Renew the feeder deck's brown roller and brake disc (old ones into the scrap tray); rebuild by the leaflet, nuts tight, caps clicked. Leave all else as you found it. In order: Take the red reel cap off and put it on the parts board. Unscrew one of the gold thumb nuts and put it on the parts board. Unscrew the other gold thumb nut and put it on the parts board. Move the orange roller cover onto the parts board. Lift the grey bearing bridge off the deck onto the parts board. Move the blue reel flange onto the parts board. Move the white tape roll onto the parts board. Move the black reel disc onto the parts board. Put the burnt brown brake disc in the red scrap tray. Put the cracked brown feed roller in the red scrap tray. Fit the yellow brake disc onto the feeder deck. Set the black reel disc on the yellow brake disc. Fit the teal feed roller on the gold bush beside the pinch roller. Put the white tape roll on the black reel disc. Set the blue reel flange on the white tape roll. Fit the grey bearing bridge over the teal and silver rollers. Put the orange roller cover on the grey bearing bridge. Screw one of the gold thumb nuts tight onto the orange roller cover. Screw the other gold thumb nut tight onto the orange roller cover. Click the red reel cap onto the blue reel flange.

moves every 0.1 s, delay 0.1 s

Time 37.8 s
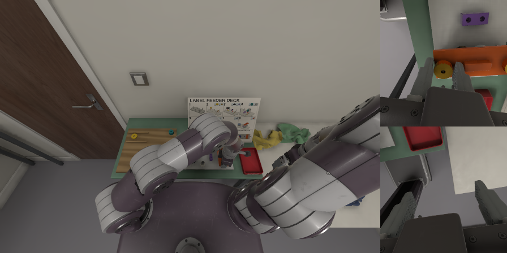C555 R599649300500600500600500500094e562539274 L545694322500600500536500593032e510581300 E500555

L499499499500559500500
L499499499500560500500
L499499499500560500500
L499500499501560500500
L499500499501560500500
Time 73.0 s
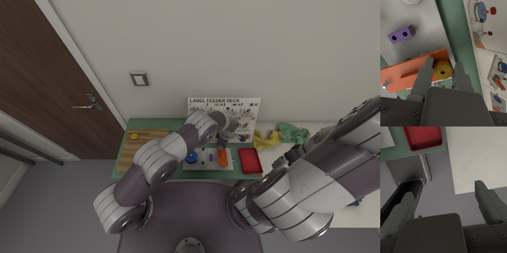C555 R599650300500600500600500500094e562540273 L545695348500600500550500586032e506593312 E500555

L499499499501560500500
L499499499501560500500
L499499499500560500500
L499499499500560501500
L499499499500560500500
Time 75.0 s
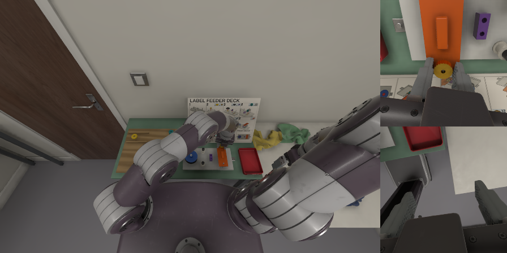C555 R599650300500600500600500500094e562540273 L545695348500600500404500529032e506593312 E500555

hold
hold
L498499499500497500500
L498499499500483500500
L498499499500467500500
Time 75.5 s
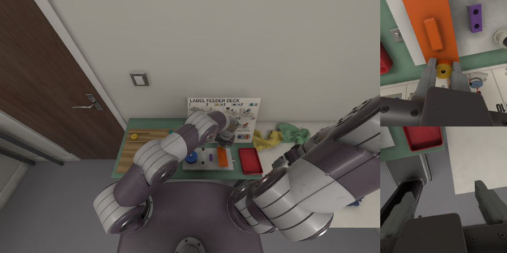C555 R599650300500600500600500500094e562540273 L545695348500600500409500542024e506593312 E500555

L499498499500453500500
L499498499500444500500
L499498499500440499500
L499498499500440499500
L499498499500441499500
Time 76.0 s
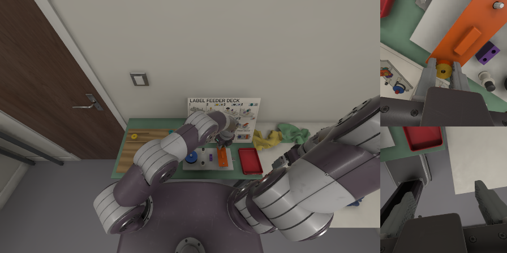C555 R599650300500600500600500500094e562540273 L545695347499600500415499447024e506593312 E500555

L499498499500441499500
L499498499500440499500
L499497499500439499500
L499497500500439499500
L499497500500440499500
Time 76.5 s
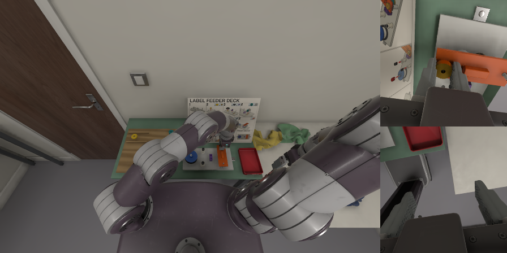C555 R599650300500600500600500500094e561540273 L545695347500600500509500400024e506593312 E500555

L499497500500441499500
L499497500500440499500
L499497500500440499500
L499497500500440499500
L499497500500440499500
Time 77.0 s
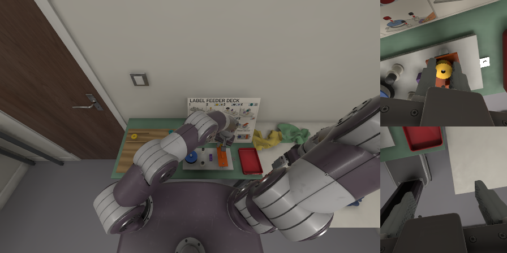C555 R599650300500600500600500500094e561540273 L545695347500600499593500464024e506593312 E500555

L499497500501440499500
L499496500501440499500
L499496500500440499500
L499496500501440499500
L499496500501440499500
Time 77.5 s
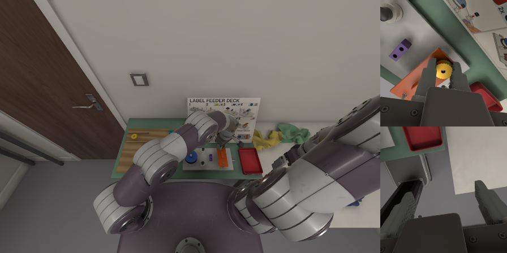C555 R599650300500600500600500500094e561540273 L545695347500600499574501568024e505593312 E500555

L498496500500440499500
L498496500501441500500
L498496500501448500500
L498496500500458500500
L498496500500475500500
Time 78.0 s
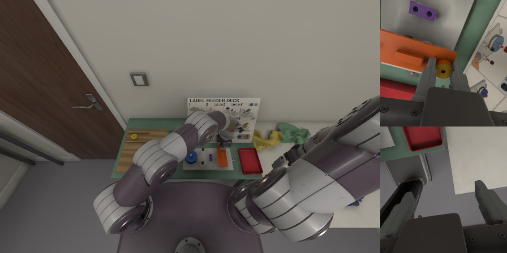C555 R599650300500600500600500500094e561539273 L545695347500600500480500598024e505592312 E500555

L498496500501491500500
hold
hold
L498496500501501500510
L498496500501501500508
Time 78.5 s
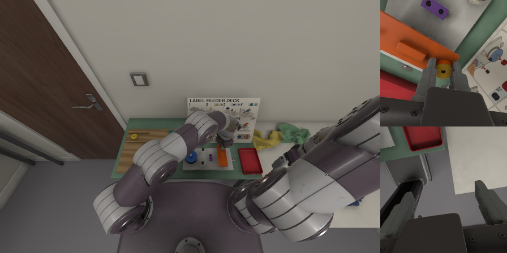C555 R599650300500600500600500500094e561540273 L545695347500600500465500594024e505592312 E500555

L498498499500502500500
L499500498500512500500
L500500499500525500500
L500499499500541500500
L499499499500553500500
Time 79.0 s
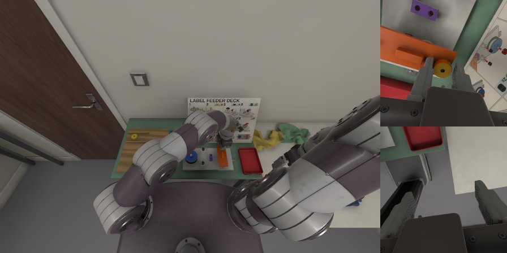C555 R599650300500600500600500500094e562540273 L545694348500600500491500600032e506592312 E500555

L499499499500557500500
L499499499501558500500
L499499499501559500500
L499500499500559500500
L499500499500558501500
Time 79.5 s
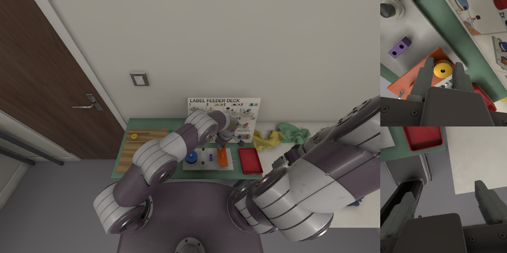C555 R599650300500600500600500500094e562540273 L545694348500600500583500555032e506592312 E500555

L499499499500558500500
L499499499500559500500
L499499499500559500500
L499499499501559500500
L499500499501559500500
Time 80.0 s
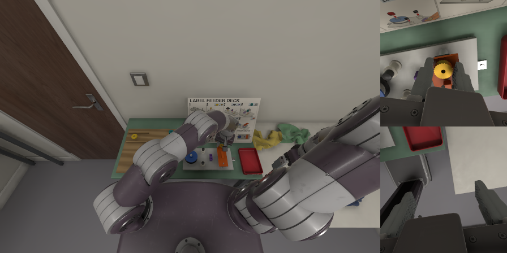C555 R599650300500600500600500500094e562540273 L545694348500600500588499452032e506592312 E500555

L499500499500559501500
L499499499500559501500
L499499499500558500500
L499499499501556500500
L498499499501547500500
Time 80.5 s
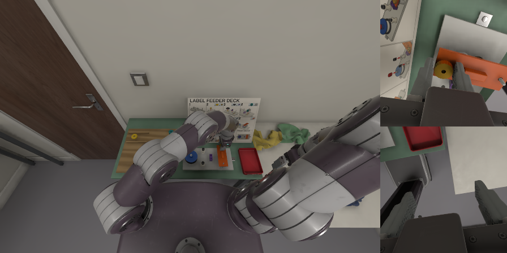C555 R599650300500600500600500500094e562540273 L545695348500600499498499400032e506593312 E500555

L499499499500534500468
L499500499500518500500
hold
hold
L499499500500498500500
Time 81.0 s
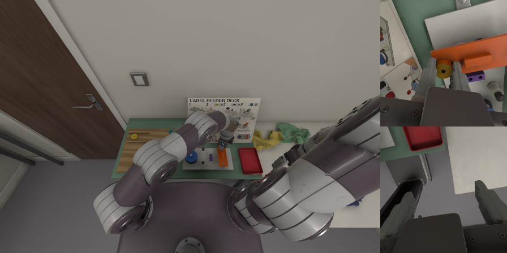C555 R599650300500600500600500500094e562540274 L545695348500600500457500410025e506593312 E500555

L499499500500488500500
L499499500500475500500
L499499500500459500500
L499499500500447500500
L499499500500442499500
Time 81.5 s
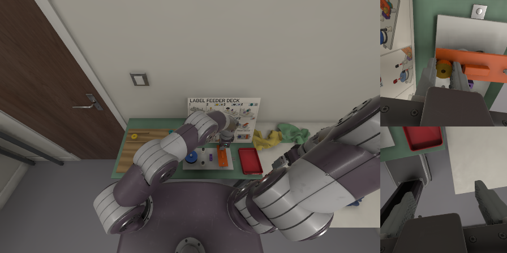C555 R599650300500600500600500500094e562540274 L545695348500600499502499400024e506593313 E500555

L499498500500442499500
L499498500500441500500
L499498500500441500500
L499498500500441499500
L499498500500441499500
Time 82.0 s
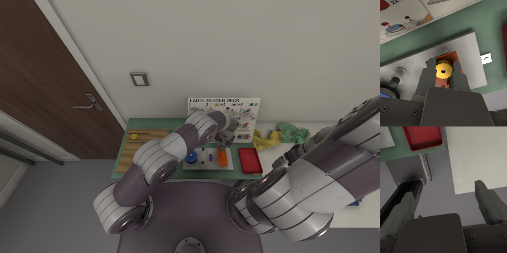C555 R599650300500600500600500500094e562540274 L545694348500600500584500446024e506593312 E500555

L499498500500441499500
L499497500500441499500
L499497500500441499500
L499497500500442499500
L499497500500441499500
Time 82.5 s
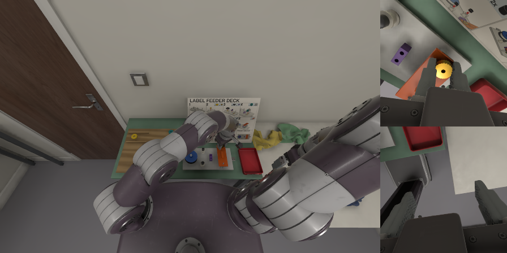C555 R599650300500600500600500500094e561540273 L545694347500600500581500558024e505592312 E500555

L499497500501441499500
L498497500501442500500
L498497500500444500500
L499497500500453500500
L499498500500466500500
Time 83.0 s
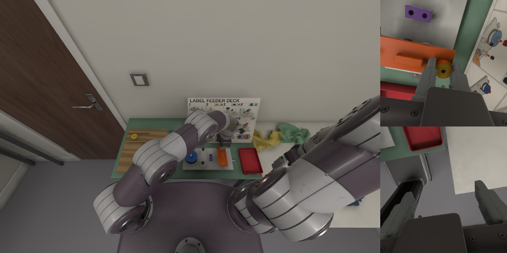C555 R599650300500600500600500500094e561540273 L545694348500600500489500599024e506592312 E500555

L499498499501482500500
L499499499501494500500
L499499499500499500500
hold
hold
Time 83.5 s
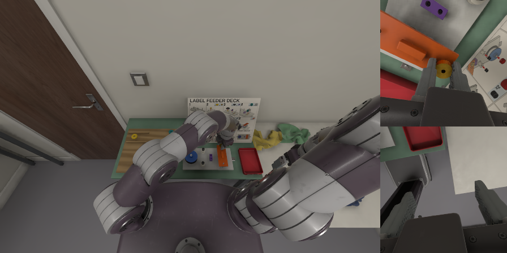C555 R599650300500600500600500500094e562540273 L545694348500600500466500594024e506592312 E500555

L499496499
L499491499
L499485499
L498481499
L493483501500503500500
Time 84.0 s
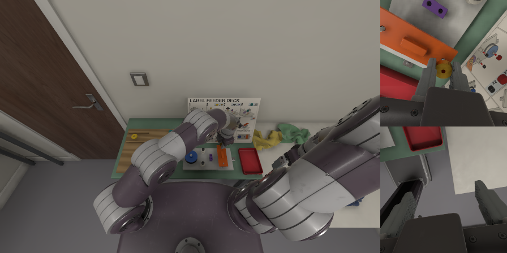C555 R599650300500600500600500500094e562540273 L545691348500600500466500594024e505590312 E500555

L486488502500507500500
L474494505500513500500
L463497508500519500500
L452499510500527500500
L447499512500533501500
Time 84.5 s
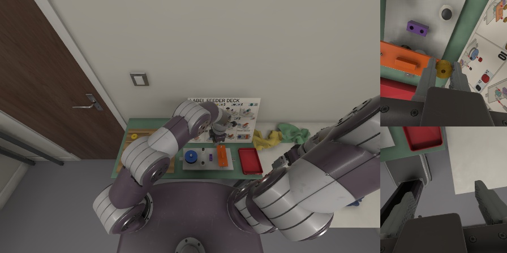C555 R599650300500600500600500500094e562540273 L533686351501600500489500599024e499582313 E500555

L445499512500538501500
L445499512501542501500
L444499512501543501500
L444499512500543501500
L444499512500543501500
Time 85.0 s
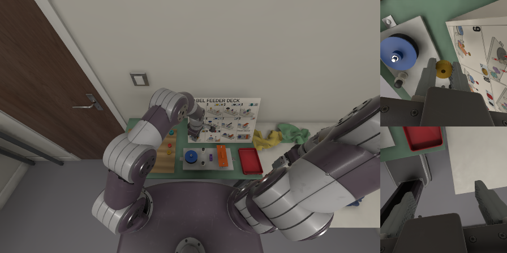C555 R599650300500600500600500500094e562540273 L504686358501600500559499581024e484575319 E500555

L444500512500543501500
L444503513500540501500
L445508512500537501500
L450517511501530501500
L457524509501523501500
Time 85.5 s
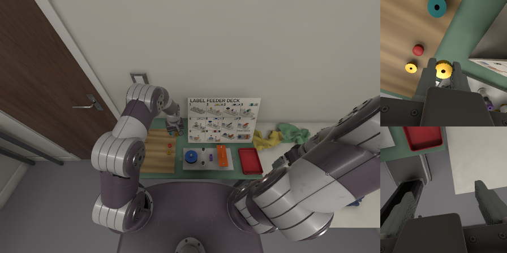C555 R599650300500600500600500500094e562540273 L475688365501600499598499520024e467574324 E500555

L469529506501516501500
L480531504501510501500
L490531501
L497528500
L500520499
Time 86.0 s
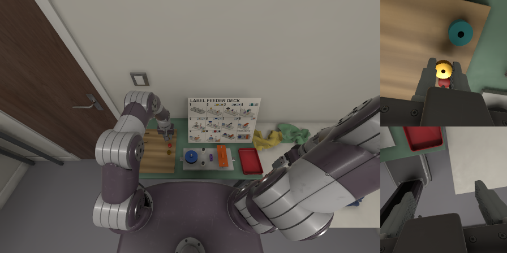C555 R599650300500600500600500500094e562540273 L463704367500600500600500499024e459586331 E500555

L501512500
L500505499
hold
hold
hold
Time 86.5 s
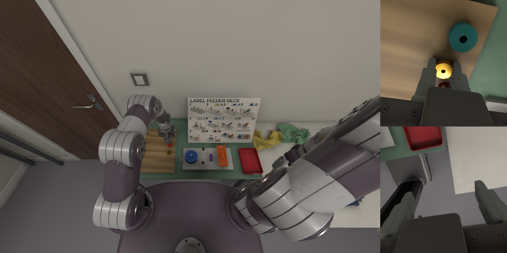C555 R599650300500600500600500500094e562540274 L464708368500600500600500500024e459591333 E500555

L500500499500501500510
L500499499500501500508
L500499500500500500500
L500498499
L499493499
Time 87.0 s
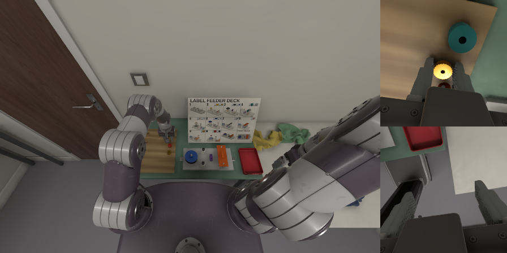C555 R599650300500600500600500500094e562540273 L464708368500600500600500499032e459591332 E500555

L499486499
L499475499
L500467499500500500497
L504462498
L509464495
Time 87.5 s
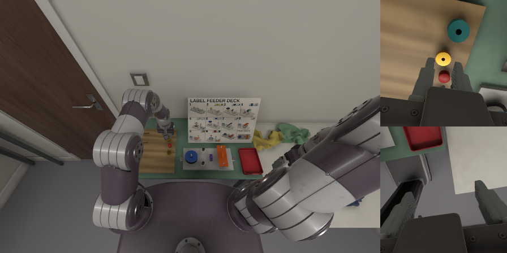C555 R599650300500600500600500500094e562540273 L464699367500600500600500499029e459583330 E500555

L518472492
L526482489
L537490485
L544497481
L549499479
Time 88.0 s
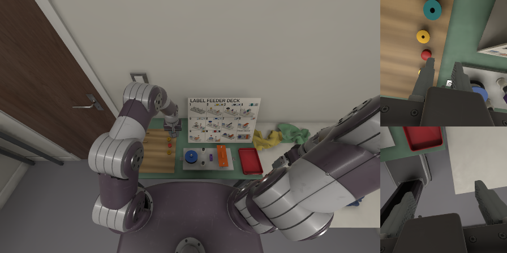C555 R599650300500600500600500500094e562540273 L478686362500600500600500499029e466573323 E500555

L551500479
L552500478
L552500478
L552499478
L552499478
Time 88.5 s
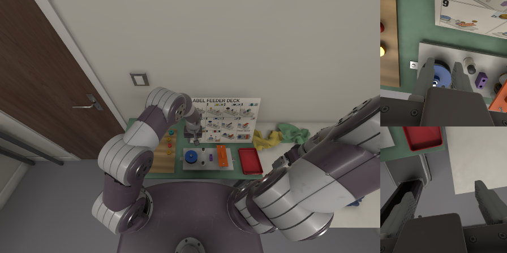C555 R599650300500600500600500500094e562540274 L505686351499600500600501499029e482573317 E500555

L552499478
L552500479
L550500479
L547500480
L540499483
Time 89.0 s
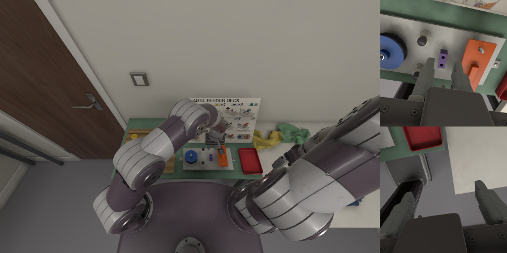C555 R599650300500600500600500500094e562540273 L532686340499600500600501499029e498576309 E500555

L532500487
L522504491
L513508494500500498500
L505515497
L501519499
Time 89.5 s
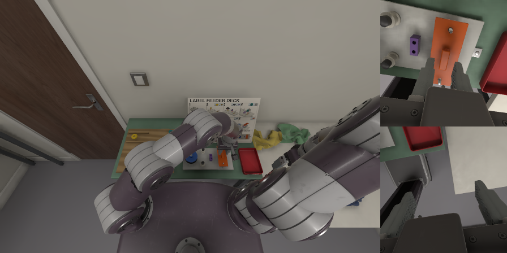C555 R599650300500600500600500500094e562540274 L545689335500600500600500499029e506582305 E500555

L499517499
L499511499
L499505499500500500500
hold
hold
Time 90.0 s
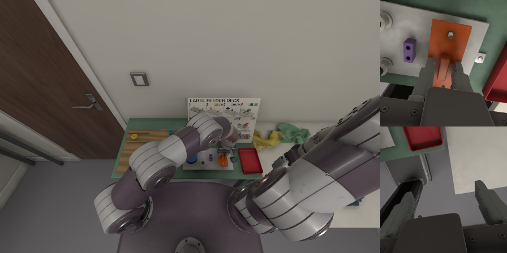C555 R599650300500600500600500500094e562540273 L545696335500600500600500499029e507587306 E500555

hold
L499499500500500500471
hold
hold
hold
L499496499
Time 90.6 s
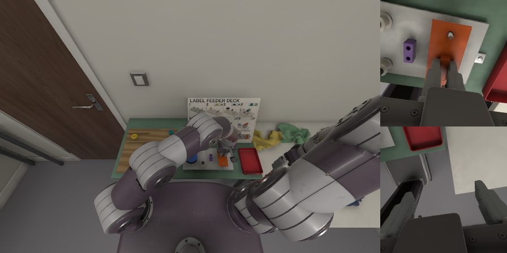C555 R599650300500600500600500500094e562540274 L545695335500600500600500499013e507588306 E500555

L499492499
L499484499
L499476499
L497475500
L491481502
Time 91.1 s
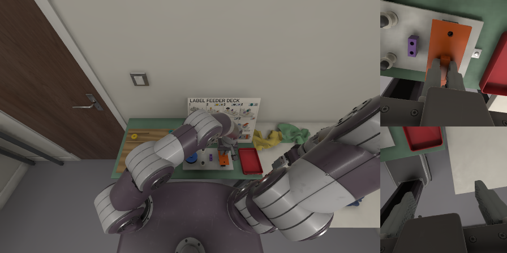C555 R599650300500600500600500500094e562540273 L545688335500600500600500499013e506583305 E500555

L482488505
L472495509
L462498514
L453499517
L448499518
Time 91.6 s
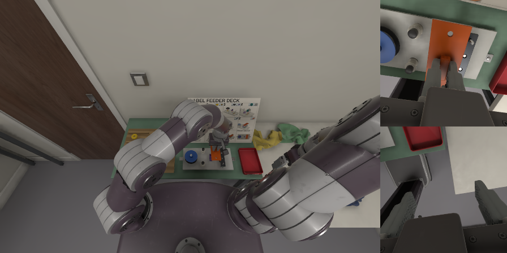C555 R599650300500600500600500500094e562540274 L531684340501600500600499499013e499576307 E500555

L446499518
L446499519
L446499519
L446499518
L446499518
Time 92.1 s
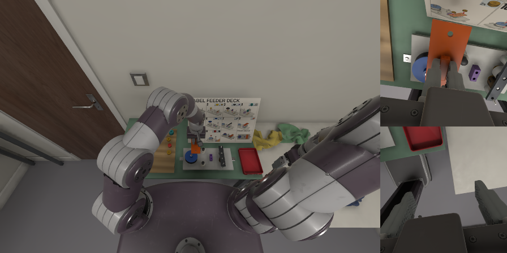C555 R599650300500600500600500500094e562540273 L504684350501600500600499499013e484571315 E500555

L445500518
L445499519
L446499519
L446499519
L446501519
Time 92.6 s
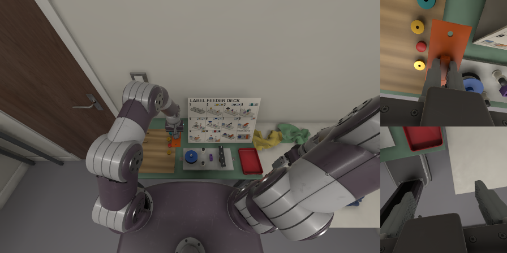C555 R599650300500600500600500500094e562540273 L476684360501600499600499499013e467570321 E500555

L446505519
L450513517
L456521515
L466527511
L478530507
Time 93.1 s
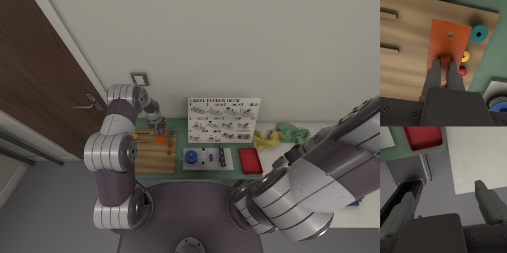C555 R599650300500600500600500500094e563540273 L451691370501600499600499499013e451577328 E500555

L488531504
L495529501501500501500
L499524499
L500516500
L500508500
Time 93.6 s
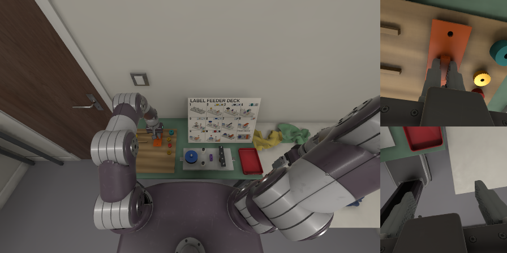C555 R599650300500600500600500500094e562540273 L446706371500600500600500499013e448590333 E500555

L500503499
hold
hold
L500501499500500500510
L500501499500500500509
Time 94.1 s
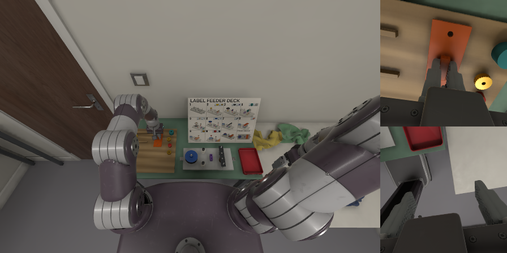C555 R599650300500600500600500500094e562540274 L446707372500600500600500499013e448592334 E500555

hold
hold
L500498499
L500493499
L499486499
L499476499
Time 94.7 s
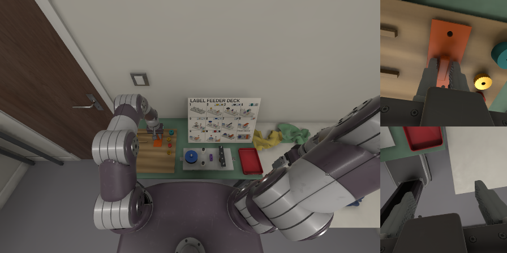C555 R599650300500600500600500500094e562540273 L446706371500600500600500499022e448591333 E500555

L500469499500499500520
L505465497
L511465495500500500500
L522472491
L533482488
